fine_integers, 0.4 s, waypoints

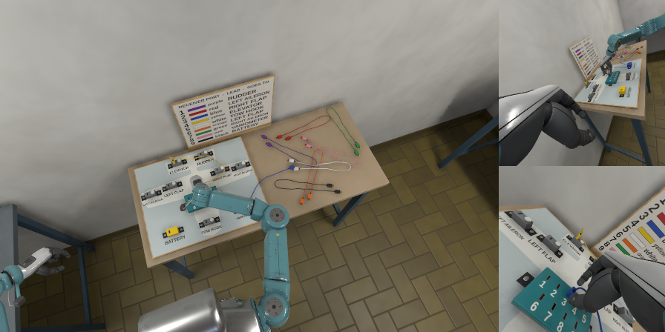R 637 -112 76, 0 0 -100, 100 0 0, 11, tips 15 29 124, 15 65 126, 6 44 74. L 470 392 242, -4 -31 -95, -76 63 -17, 15, tips 15 -26 124, 15 -68 125, 7 -44 74. Base. Camera 95 -180 1356, 41 -12 -90, -33 -94 -2
63749,-11211,7552,22154,22239,7,1082,1544,2860,12445,1549,6517,12570,648,4368,7393,47025,39163,24228,12192,-26855,3977,1483,1497,-2599,12422,1528,-6764,12545,660,-4401,7441,0,0,0

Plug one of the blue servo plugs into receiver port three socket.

63517,-10904,7662,22151,22248,-6,35,1494,3587,12397,1601,5670,12526,614,4373,7453,47019,39150,24216,12192,-26857,3981,1493,1503,-2607,12422,1504,-6702,12543,657,-4397,7447,4,-66,-2
